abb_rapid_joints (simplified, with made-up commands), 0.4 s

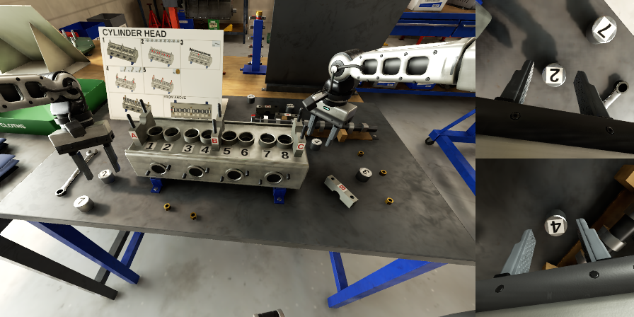R joints 102 43 -123 70 -72 70 -99, 538 -333 48, 0 0 -100, 87 50 0, 55. L joints 96 32 -123 55 -57 87 -150, 507 283 38, -33 -9 -94, -26 97 0, 55. Torso joints 378. Base. Head -9 46. Camera 120 -13 432, 68 -11 -72, -16 -99 0
T_ROB_R: MoveAbsJ [101.8,43.1,-123.0,69.7,-72.3,70.3,-99.0], v10, fine, tool0;
T_ROB_R: g_MoveTo 55.5;
T_ROB_L: MoveAbsJ [95.9,31.9,-122.7,54.9,-57.2,86.8,-149.6], v10, fine, tool0;
T_ROB_L: g_MoveTo 54.8;
Set_torso [378.4];
Set_base [0.0,0.0,0.0];
Set_head [-9.2,46.1];

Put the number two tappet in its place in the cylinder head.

T_ROB_L: MoveAbsJ [94.8,31.7,-122.6,54.6,-57.5,85.7,-149.9], v30, fine, tool0;
T_ROB_L: g_MoveTo 14.8;
Set_base [-0.1,0.0,0.0];
